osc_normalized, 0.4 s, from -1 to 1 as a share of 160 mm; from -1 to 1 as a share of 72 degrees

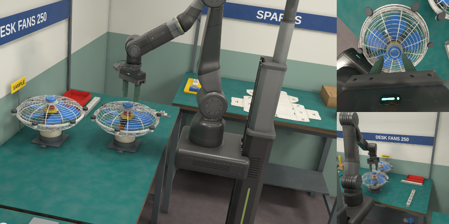R 400 0 232, 0 0 -100, 86 -50 0, 52. Base. Camera 60 1593 865, 10 -92 -39, -98 -15 12

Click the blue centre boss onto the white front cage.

[-0.272, 0.002, 0.377, 0.000, 0.000, 0.000, -1.00, 0.000, 0.000, 0.000]
